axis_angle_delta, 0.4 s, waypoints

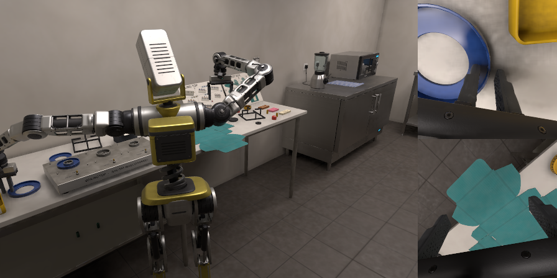R 389 -308 321, 0 0 -100, 0 100 0, 110. L 162 753 18, 0 0 -100, -18 98 0, 22. Base. Camera -1137 57 702, 91 -17 -37, -20 -98 -3

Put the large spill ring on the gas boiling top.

right position: 0.0 0.0 0.0
left position: 0.0 0.0 0.1; rotation: 0.92 0.30 0.25 0.1; gripper: 0.0
base: 0.0 0.0 0.0
